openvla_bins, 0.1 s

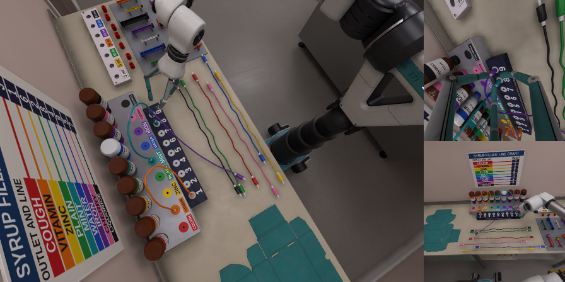R -201 -144 726, -48 52 70, 84 50 20, 32, tips 0 -22 199, 19 11 200, -21 12 200. Base. Camera 784, 7 -26 -96

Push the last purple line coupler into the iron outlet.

140 126 122 133 125 116 47 128 128 128 128 128 128 128 128 128 128 128 128
